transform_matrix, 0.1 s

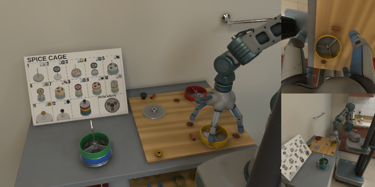R 366 21 91, 0 0 -100, 81 -58 0, 160, tips 0 -92 158, 92 0 158, 0 92 157, -92 0 157. Base. Camera -318 449 744, 81 -16 -56, -20 -98 -1
matrix: 0.583 0.812 -0.004 0.366 0.812 -0.583 -0.003 0.021 -0.005 -0.001 -1.000 0.091; gripper: 0.160; thumb: 0.000 -0.092 0.158; index: 0.092 0.000 0.158; middle: 0.000 0.092 0.157; ring: -0.092 0.000 0.157
base: 0.000 0.000 0.000

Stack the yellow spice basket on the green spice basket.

matrix: 0.590 0.807 -0.004 0.366 0.807 -0.590 -0.004 0.020 -0.005 -0.001 -1.000 0.068; gripper: 0.141; thumb: 0.000 -0.080 0.158; index: 0.080 0.000 0.158; middle: 0.000 0.079 0.158; ring: -0.080 0.000 0.157
